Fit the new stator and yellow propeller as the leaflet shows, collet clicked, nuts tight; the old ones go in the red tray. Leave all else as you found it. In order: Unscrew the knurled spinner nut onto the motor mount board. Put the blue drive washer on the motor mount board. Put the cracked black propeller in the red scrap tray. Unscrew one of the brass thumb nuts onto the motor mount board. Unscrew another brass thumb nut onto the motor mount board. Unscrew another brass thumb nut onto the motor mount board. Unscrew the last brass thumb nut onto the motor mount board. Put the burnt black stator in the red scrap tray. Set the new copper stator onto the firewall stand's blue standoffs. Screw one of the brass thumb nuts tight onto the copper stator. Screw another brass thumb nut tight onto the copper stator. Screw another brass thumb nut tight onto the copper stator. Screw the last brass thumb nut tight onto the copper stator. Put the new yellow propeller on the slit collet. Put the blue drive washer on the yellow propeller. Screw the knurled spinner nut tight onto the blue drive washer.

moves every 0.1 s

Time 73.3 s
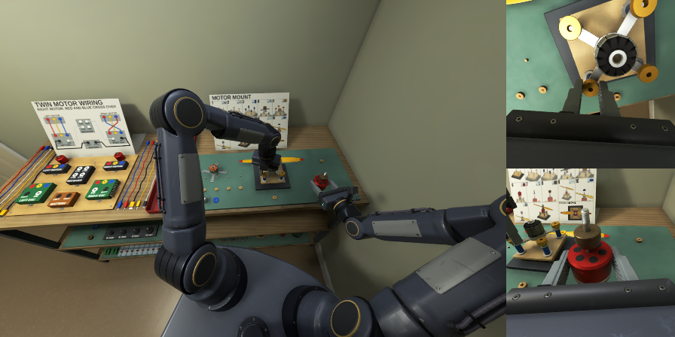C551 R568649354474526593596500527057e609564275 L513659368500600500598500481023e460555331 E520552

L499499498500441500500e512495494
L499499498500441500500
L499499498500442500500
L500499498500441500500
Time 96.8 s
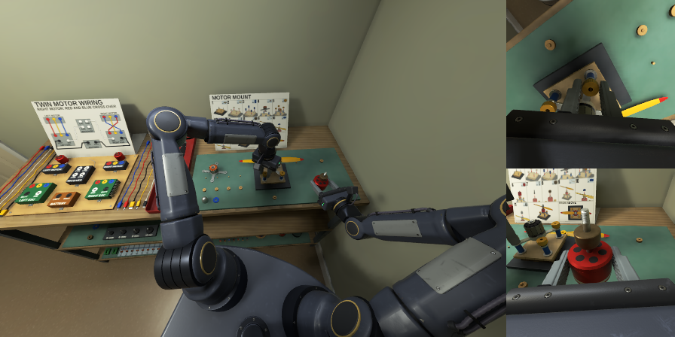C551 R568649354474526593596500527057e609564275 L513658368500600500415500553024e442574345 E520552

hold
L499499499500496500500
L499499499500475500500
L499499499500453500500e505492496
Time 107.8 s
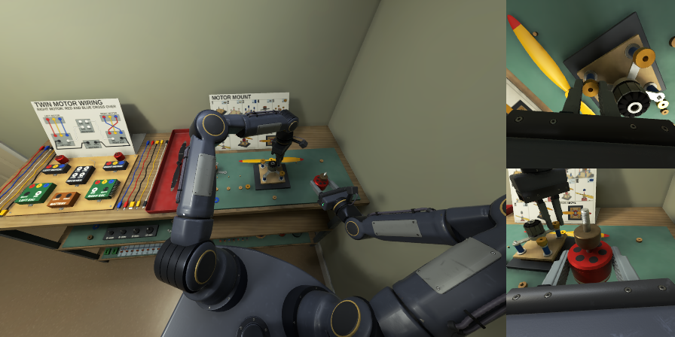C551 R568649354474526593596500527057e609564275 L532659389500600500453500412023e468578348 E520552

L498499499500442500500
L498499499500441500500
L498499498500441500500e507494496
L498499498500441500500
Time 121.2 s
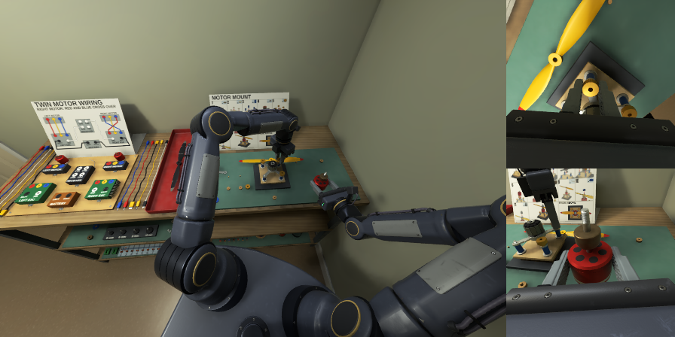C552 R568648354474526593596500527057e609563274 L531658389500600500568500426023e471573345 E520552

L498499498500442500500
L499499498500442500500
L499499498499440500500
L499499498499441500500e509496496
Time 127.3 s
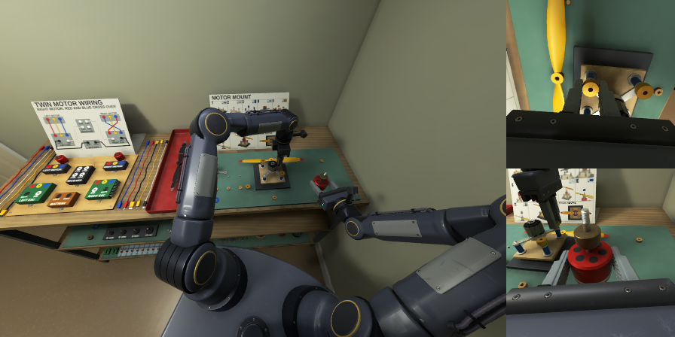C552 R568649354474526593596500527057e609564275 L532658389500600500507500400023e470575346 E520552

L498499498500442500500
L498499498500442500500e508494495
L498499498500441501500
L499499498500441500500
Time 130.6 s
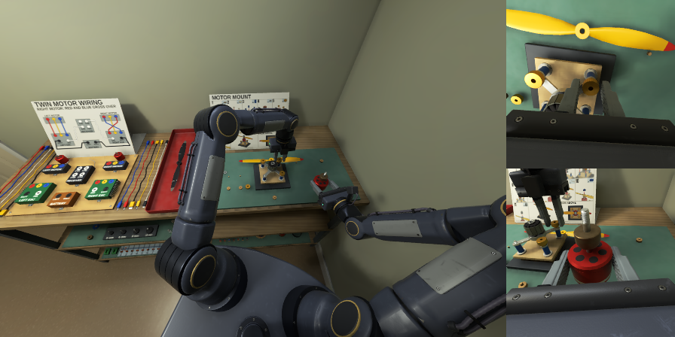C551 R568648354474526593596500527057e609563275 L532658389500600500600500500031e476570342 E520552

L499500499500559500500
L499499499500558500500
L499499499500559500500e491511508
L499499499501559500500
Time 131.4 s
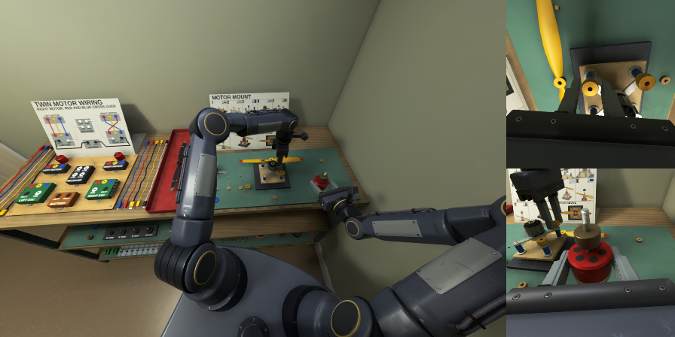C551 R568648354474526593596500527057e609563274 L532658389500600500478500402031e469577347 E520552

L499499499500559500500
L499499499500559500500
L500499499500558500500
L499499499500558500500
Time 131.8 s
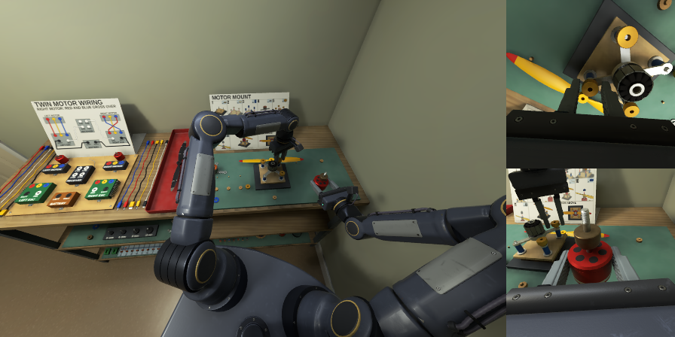C551 R568648354474526593596500527057e609563275 L532658389500600500410500457031e466581350 E520552

L499500499500558500500e494512506
L499500499500558500500
L499500500500544499469
L500499499500521499500
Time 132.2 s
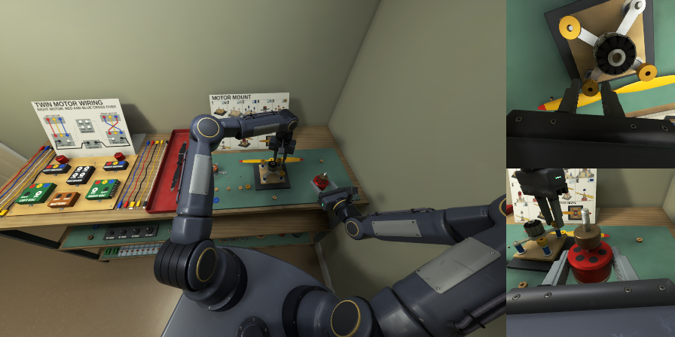C551 R568649354474526593596500527057e609564275 L531659389500600500407500536031e464585352 E520552

L499499499500506500500
hold
L499499499
hold
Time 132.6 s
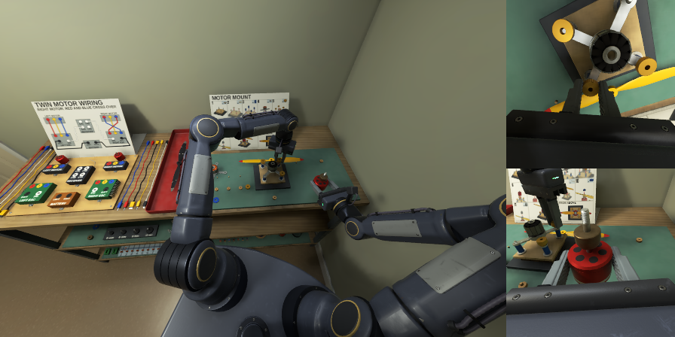C551 R568649354474526593596500527057e609564275 L531659389500600500409500541023e464585352 E520552

L499499499500486500500
L499499499500462500500
L499499499500447500500e505494497
L499499499500443500500
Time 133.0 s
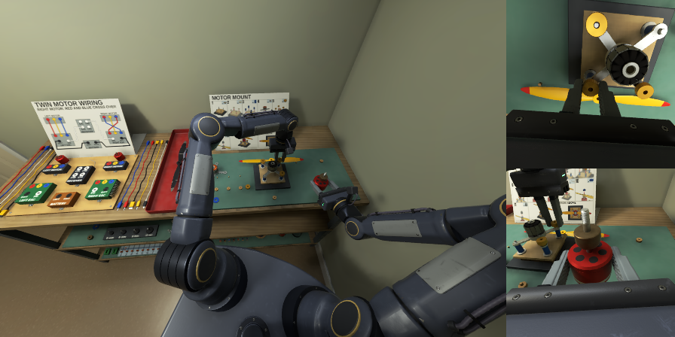C551 R568649354474526593596500527057e609564275 L531658389500600500402500482023e465583351 E520552

L499499499500441500500
L499499499500442500500e506494497
L499499499500441500500
L499499499500441500500
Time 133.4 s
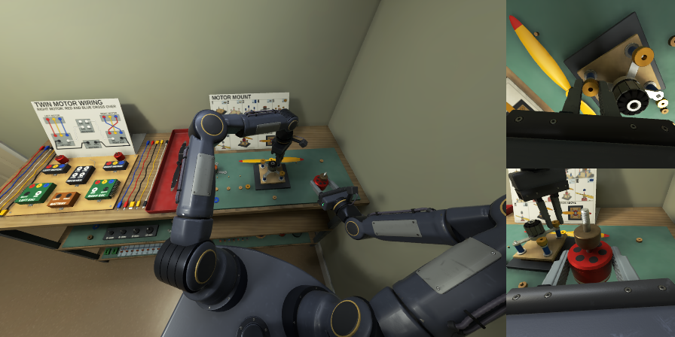C551 R568649354474526593596500527057e609564275 L532658389500600500453500412023e467579349 E520552

L499499499500441500500
L499499499500441500500e507494496
L499499498500442500500
L499499498500441500500
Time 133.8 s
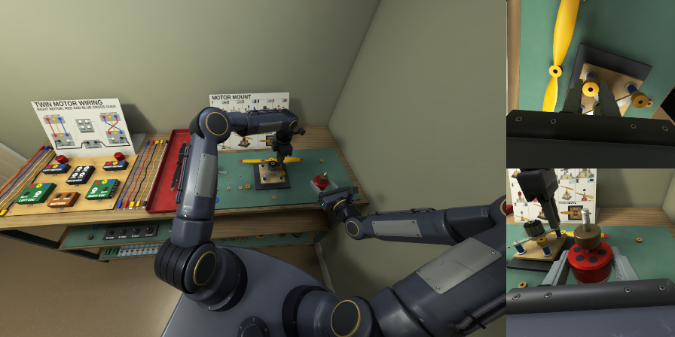C552 R568649354474526593596500527057e609564275 L532658389500600500528500404023e470575346 E520552

L499499498500441500500
L499499498500441500500
L499499498500441500500e508495495
L499499498500441500500
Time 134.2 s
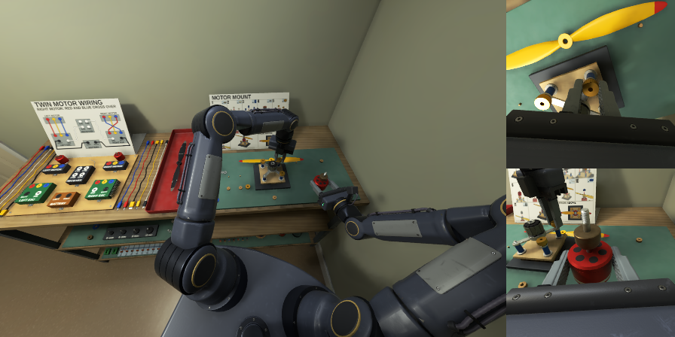C552 R568649354474526593596500527057e609563274 L531658389500600500596500473023e474571343 E520552

L499499498500442500500
L499499498500441500500
L499499498500442499500
L499499498500442499500
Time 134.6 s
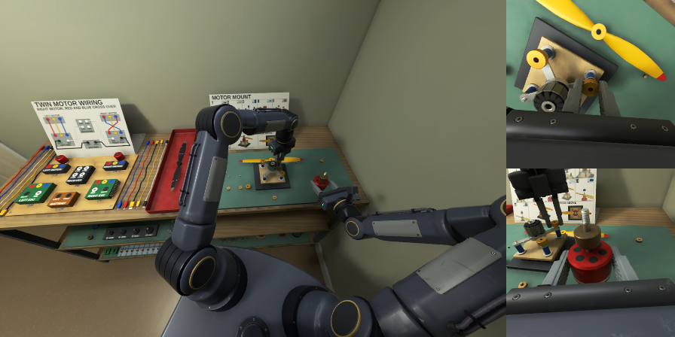C551 R568648354474526593596500527057e609563275 L531658389500600500581500559023e478568340 E520552

L499499498500441500500e510497495
L500499498500442500500
L499499499500442500500
L499499499500441500500
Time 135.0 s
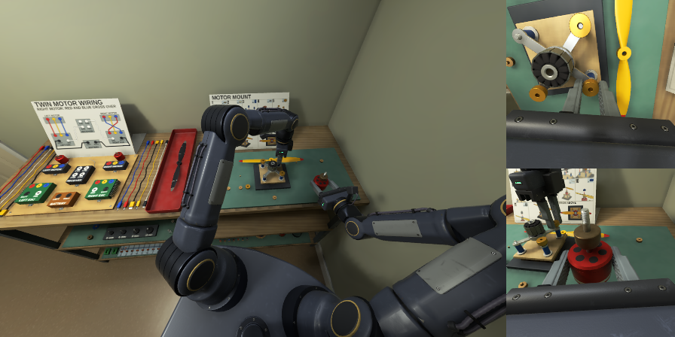C551 R568648354474526593596500527057e609563275 L531658389500600500505500600023e483566337 E520552

L500498499500454500500
L500497499500478500500
L499497499
hold
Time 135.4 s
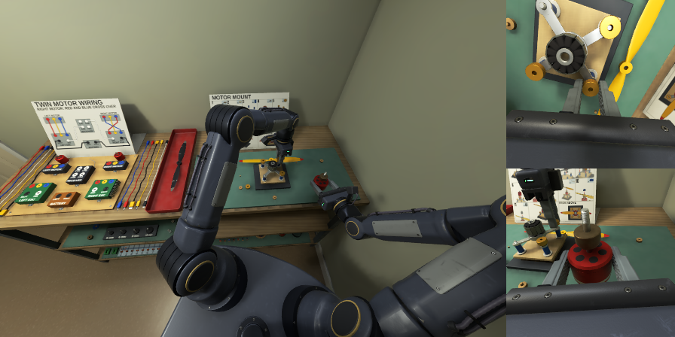C551 R568648354474526593596500527057e609563275 L531657389500600500474500597023e486565335 E520552

L499498499
hold
hold
L499493499500507500500
L498486499500516500500
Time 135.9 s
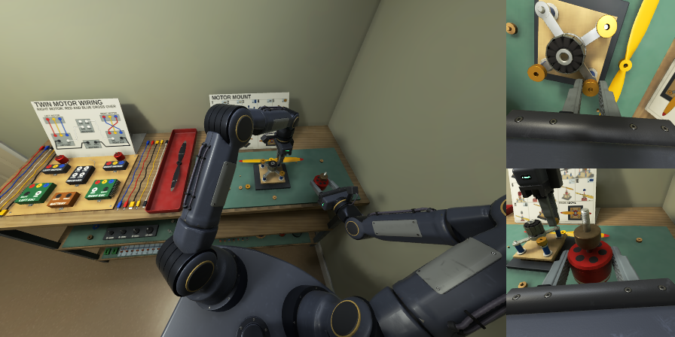C551 R568648354474526593596500527057e609563275 L531655389499600500482500598023e485564335 E520552

L495480498500528499500
L490477496500538499500
L484479494500542500500
L478484492500544500500e473491500
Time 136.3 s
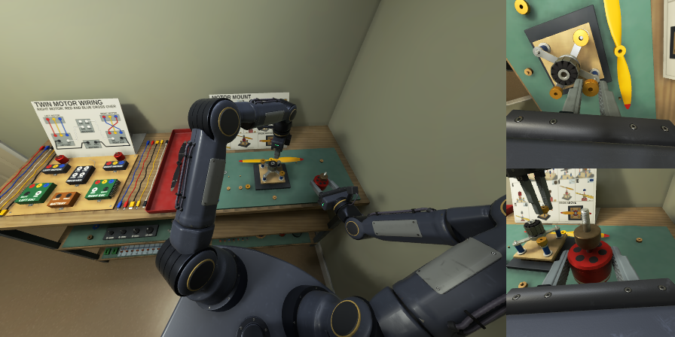C551 R568648354474526593596500527057e609563275 L526647387500600500539500592023e478560333 E520552

L473491490500547500500e469492500
L469496489500552500500e468492499
L468500489500554501500e468494499
L467503489500554501500
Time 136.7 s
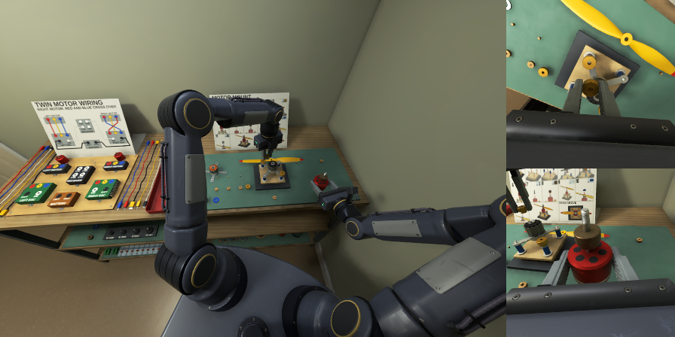C551 R568649354474526593596500527057e609564275 L513646383500600500593500536023e463556333 E520552

L468508489499554500500
L470511489499553500500
L472516490500554500500
L475519491500554500500
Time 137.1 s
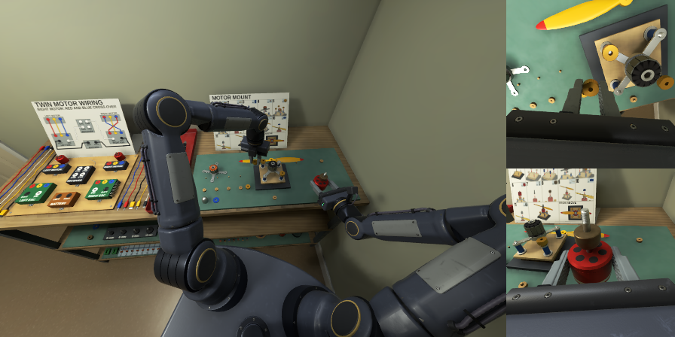C551 R568649354474526593596500527057e609564275 L500652379500600500590500457023e451556332 E520552

L478524492500554500500
L483526493500553500500e481515509
L487528495500552500500e484518512
L491526497500545500500e489517512
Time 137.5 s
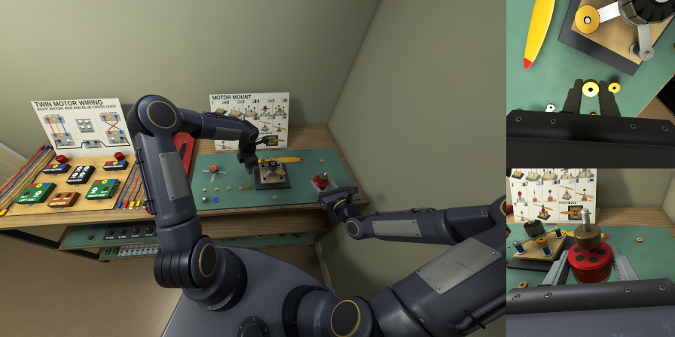C551 R568649354474526593596500527057e609564275 L494664377500600499534499406023e443561335 E520552

L495522497501533500500e494515511
L498518498501520500500
L498518498500509500500
L498519499500503500500
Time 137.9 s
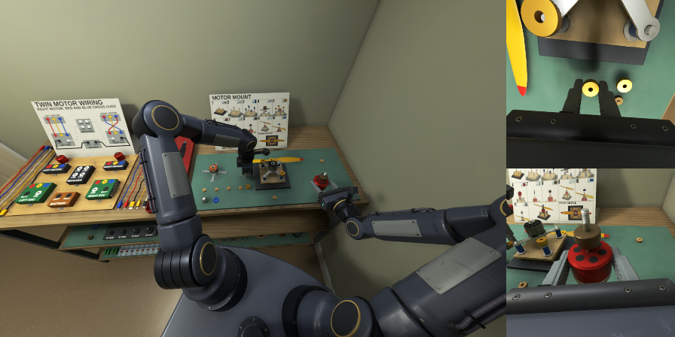C551 R568649354474526593596500527057e609564275 L493673376500600500507500400023e441567339 E520552

L499516499
L500511499
L500505499
hold
hold
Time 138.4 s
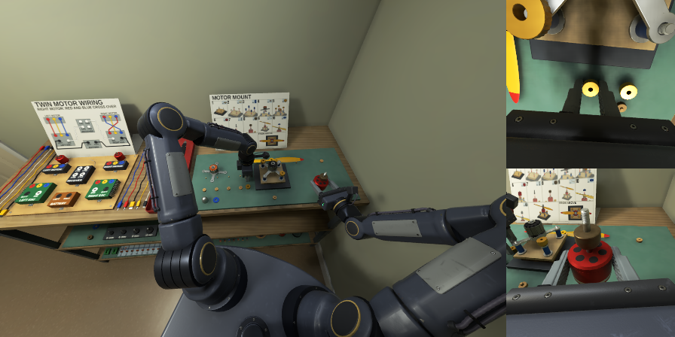C551 R568649354474526593596500527057e609564275 L492677376500600500507500400023e442569341 E520552

L500500499500500500511
hold
hold
hold
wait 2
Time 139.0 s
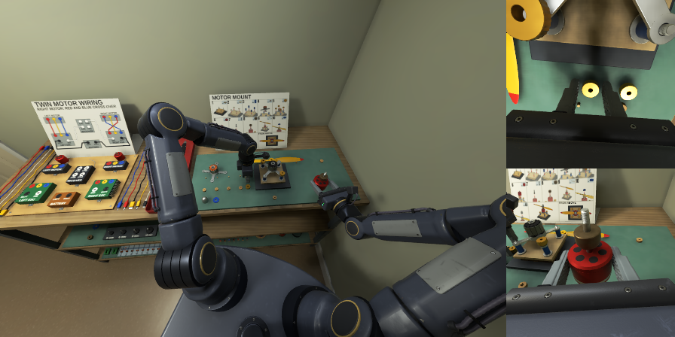C551 R568649354474526593596500527057e609564275 L493677376500600500507500400034e442569341 E520552

L499497499
L499489499500503500500
L500479499500508500500
L503469499500522500500
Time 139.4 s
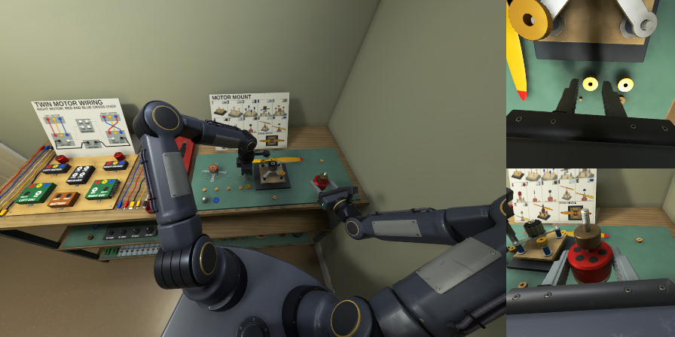C551 R568649354474526593596500527057e609564275 L493673376500600500501500400034e441567340 E520552

L506464498500536500500
L511464497500542500500
L517464496500545500500
L524468495500545500500e503501502
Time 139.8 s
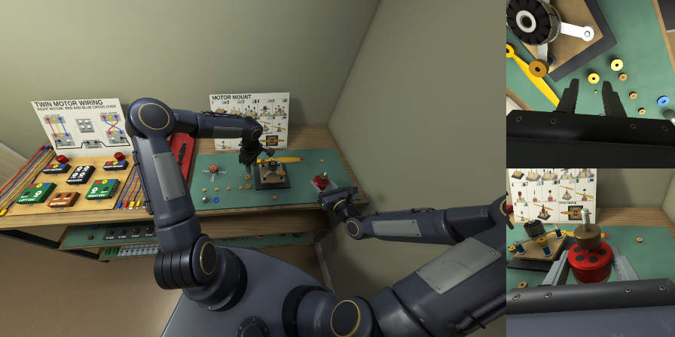C551 R568649354474526593596500527057e609564275 L499655375500600500437500423034e439563336 E520552

L530472494500546500500e508505507
L535479493500547500500e515509511
L541483492500550500500e521512514
L546487491500554500500e527516517
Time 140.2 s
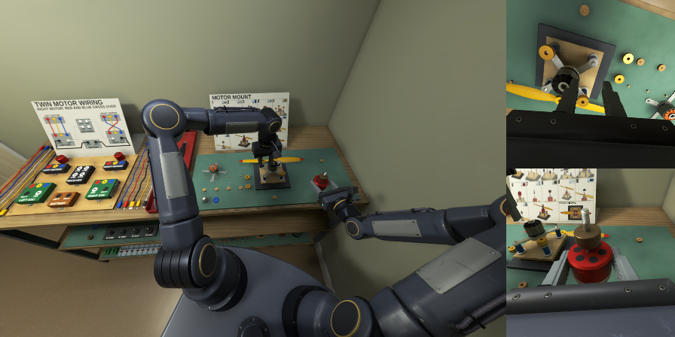C551 R568649354474526593596500527057e609564275 L516646372500600500401500487034e445567340 E520552

L547492490500554500500e531518518
L539498492500545500500
L530502494500536500500
L518507496501526499500
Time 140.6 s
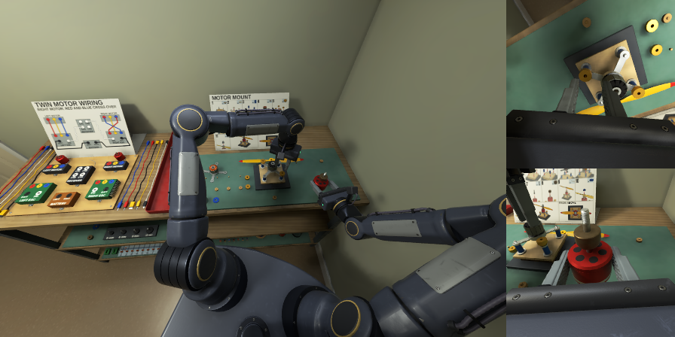C551 R568649354474526593596500527057e609564275 L531646369499600500413500549034e457574346 E520552

L508510497501518499500
L502507498500510500500
hold
hold
hold
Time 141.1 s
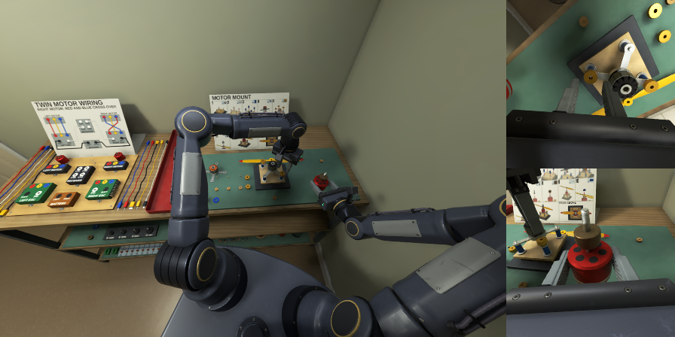C551 R568649354474526593596500527057e609564275 L533649369499600500420500559034e459576348 E520552

L499511500
L499522500
L499524500
L499519499
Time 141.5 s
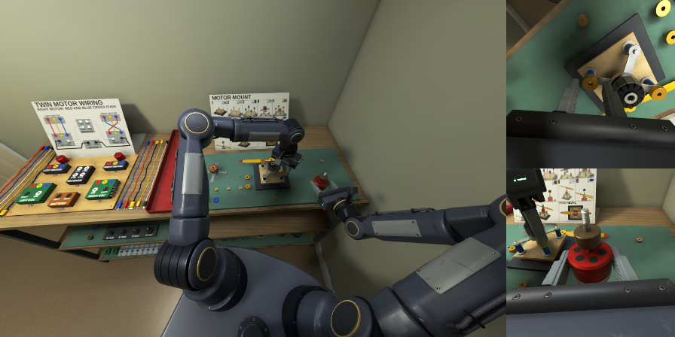C551 R568649354474526593596500527057e609564275 L533655369499600500419500559034e459579349 E520552

L499511499
hold
hold
L499499499500500499466
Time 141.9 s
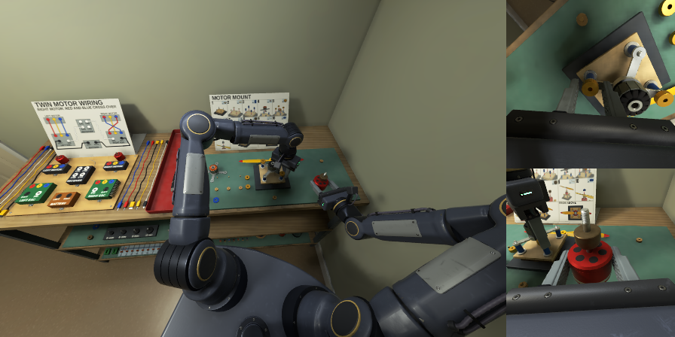C551 R568649354474526593596500527057e609564275 L533659369500600500419500559034e460580350 E520552

hold
hold
hold
hold
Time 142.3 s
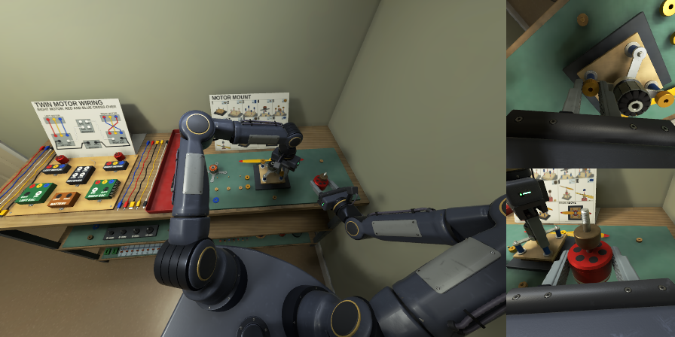C551 R568649354474526593596500527057e609564275 L533659369500600500419500559023e459580350 E520552

hold
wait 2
L499499499500475500500e503499499
L499499499500450500500
L499499500500442500500
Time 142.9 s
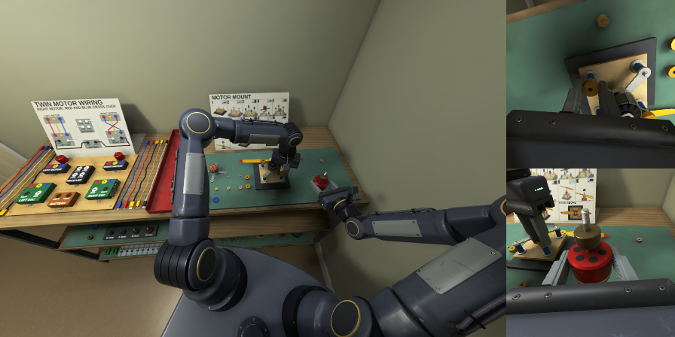C551 R568648354474526593596500527057e609563275 L533659369500600500401500515023e460578349 E520552

L499499500500442501500e507490495
L499499500500440501500
L499499500500442500500
L499499500500441500500
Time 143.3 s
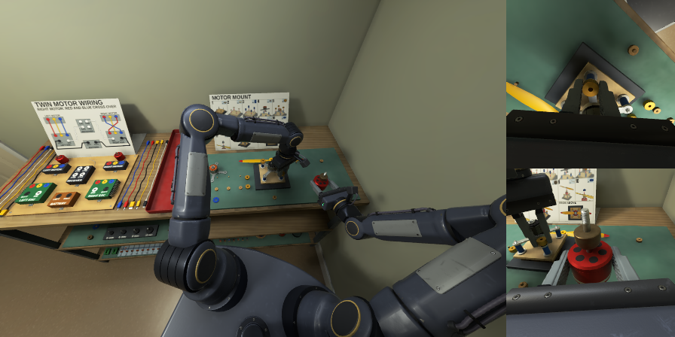C551 R568649354474526593596500527057e609564275 L533659369500600500427500432023e463573346 E520552

L498499499500441500500e508490494
L498499499500441501500
L498499499500442501500
L498499499500442500500
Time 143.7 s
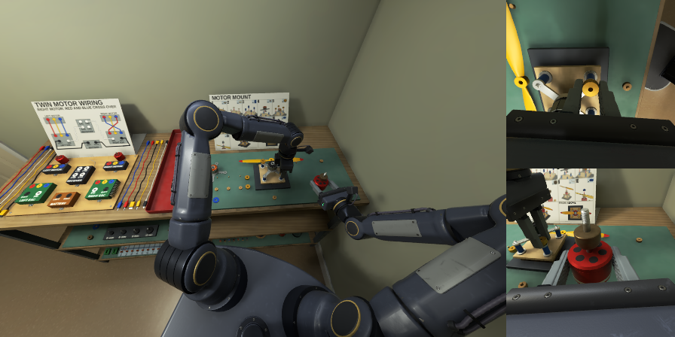C551 R568649354474526593596500527057e609564275 L533659369500600500507500400023e466568343 E520552

L498499499500442500500e509492493
L498499499500441500500
L498499499500441500500
L498499499499441500500
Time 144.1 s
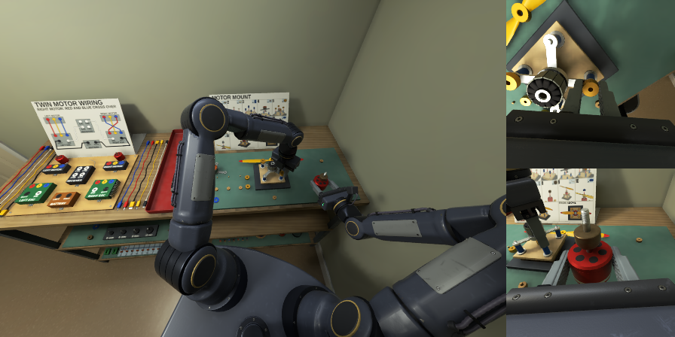C551 R568649354474526593596500527057e609564275 L533659369500600500576500434023e470563339 E520552

L498499499499441500500
L499499499500441500500e511493492
L499499499500441500500
L499499499500441500500
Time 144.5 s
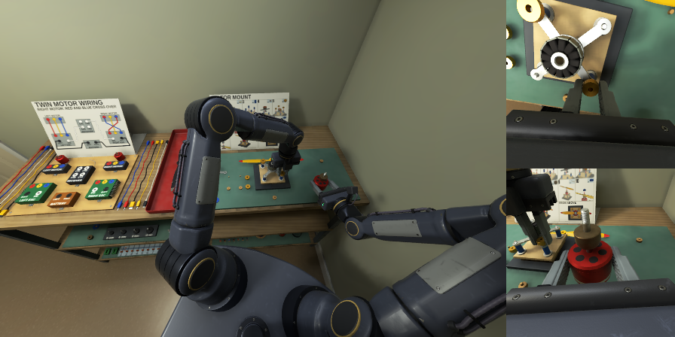C551 R568649354474526593596500527057e609564275 L533659369500600500596500529023e475560334 E520552

L499499499500441500500
L499499499500442500500
L499499499500442500500
L499499499500441500500e513496491
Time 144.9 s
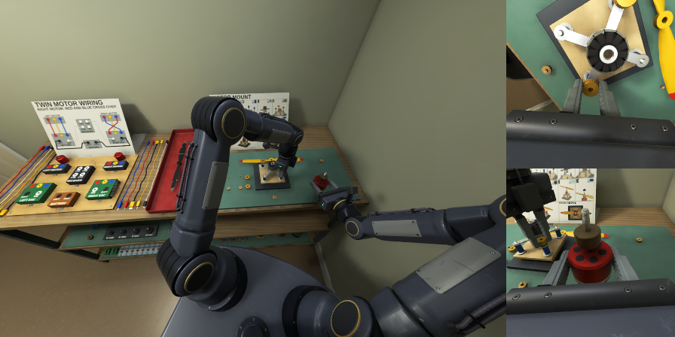C551 R568649354474526593596500527057e609564275 L533659369500600500547500588023e481556329 E520552

L499499499500445500500
L499499499500467500500
L499499499500489500500
hold
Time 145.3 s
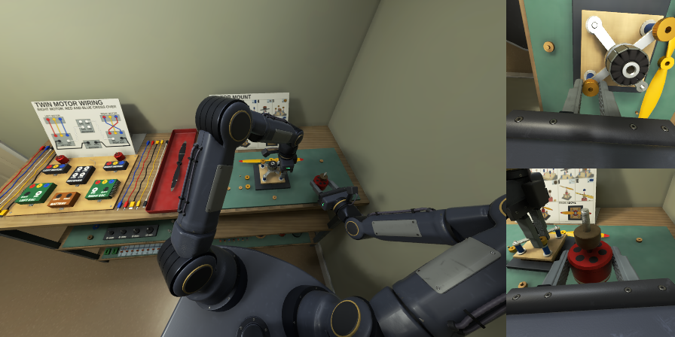C551 R568649354474526593596500527057e609564275 L533659369500600500496500600023e484555326 E520552

hold
L499499499500500500510
L499499499500500500508
hold
hold
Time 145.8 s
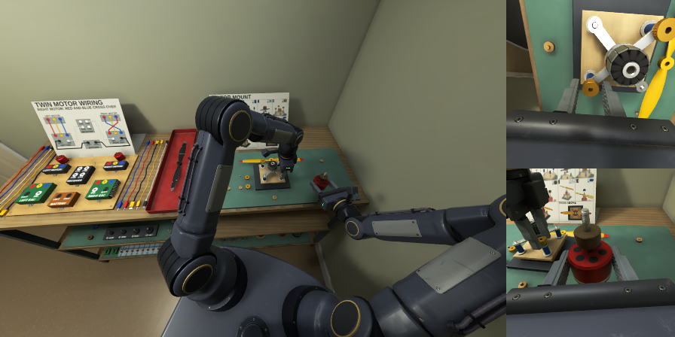C551 R568649354474526593596500527057e609564275 L533659369500600500496500600033e484555326 E520552

L500500499500505500500
L499500499500525500500
L499499499500547500500
L499499500500556500500
